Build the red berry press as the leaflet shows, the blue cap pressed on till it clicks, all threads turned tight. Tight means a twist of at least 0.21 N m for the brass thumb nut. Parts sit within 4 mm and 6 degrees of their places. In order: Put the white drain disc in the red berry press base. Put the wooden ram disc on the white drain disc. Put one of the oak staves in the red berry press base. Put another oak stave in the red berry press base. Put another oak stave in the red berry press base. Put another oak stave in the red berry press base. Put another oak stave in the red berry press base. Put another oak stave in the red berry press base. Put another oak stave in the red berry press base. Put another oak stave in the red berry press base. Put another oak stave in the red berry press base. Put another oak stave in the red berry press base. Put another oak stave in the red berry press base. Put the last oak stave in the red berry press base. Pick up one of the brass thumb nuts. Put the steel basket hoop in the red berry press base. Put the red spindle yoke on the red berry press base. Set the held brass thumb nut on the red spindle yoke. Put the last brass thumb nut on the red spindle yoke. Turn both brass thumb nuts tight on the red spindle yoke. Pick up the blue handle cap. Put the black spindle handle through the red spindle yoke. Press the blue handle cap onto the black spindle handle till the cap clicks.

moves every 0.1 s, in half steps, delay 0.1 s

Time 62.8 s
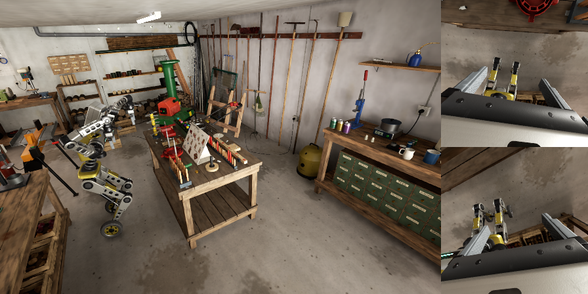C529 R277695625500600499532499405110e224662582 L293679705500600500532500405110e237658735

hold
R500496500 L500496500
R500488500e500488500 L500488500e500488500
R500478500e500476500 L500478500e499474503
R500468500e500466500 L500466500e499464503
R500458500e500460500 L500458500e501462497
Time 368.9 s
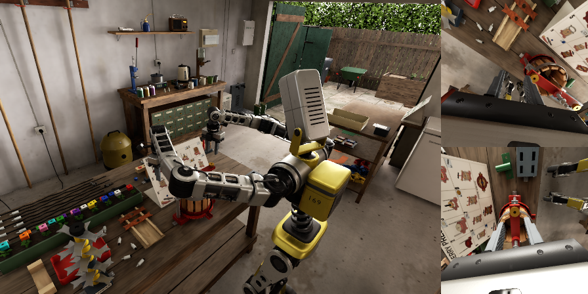C530 R498661516500600500584500446040e567623529 L443661458500600500535500594040e477616395

B500500485
B500500480
R502500500 B500500474
B500500469
L502500502 B500500465
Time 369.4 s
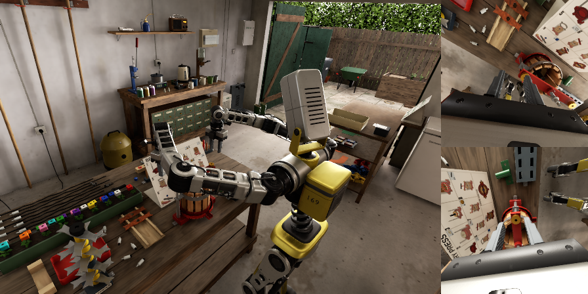C530 R505661523500600500580500440040e575623532 L445661469500600500542500591040e474616405

B500500460
B500500455
R500500502 B500500450
B500500446
B500500442
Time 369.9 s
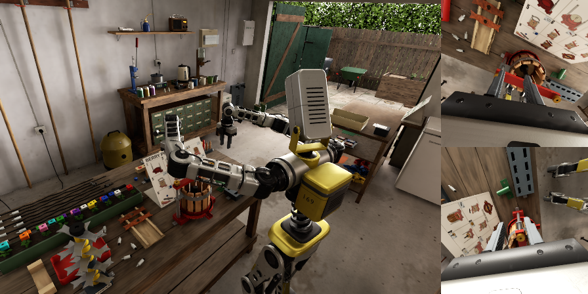C530 R518661535500600500570500429040e588623534 L452661490500600500555500584040e471616421

B500500439
R502500500 L500500502 B500500435
B500500431
B500500428
B500500426
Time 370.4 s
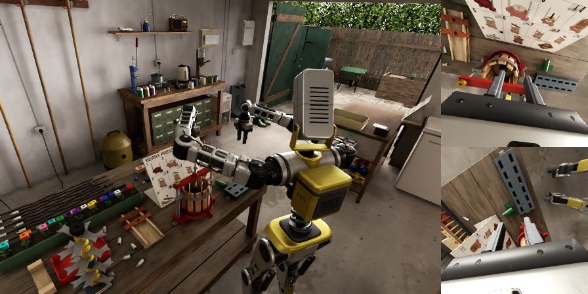C530 R547661552500600500549500413040e617623532 L471661526500600500574500567040e472616458

B500500423
B500500420
L502498500 B500500418
B500500416
B500500415
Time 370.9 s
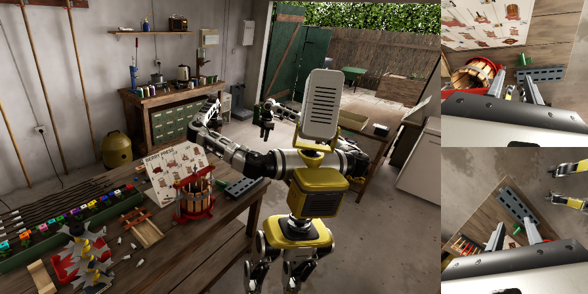C530 R583662562500600500522500402040e645623522 L503661559500600500591500542040e485616494

L500500500 B500500414
B500500413
B500500412
B500500412
B500500413
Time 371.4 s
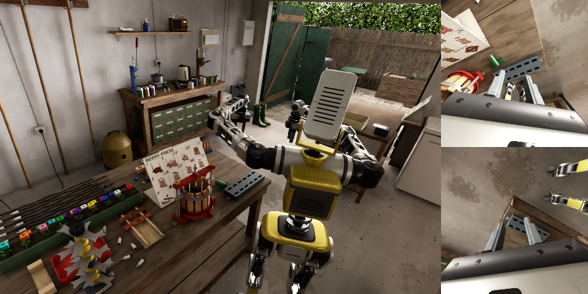C530 R620662560500600500493500400040e665623507 L543661581500600500599500514040e504616521

B500500413
B500500414
B500500415
B500500416
B500500417
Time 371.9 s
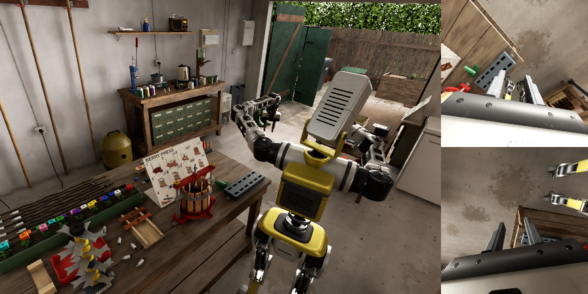C530 R663662544500600500458500409040e687623476 L597661591500600500598500479040e543616550

B500500420
B500500422
B500500425
B500500427
B500500431
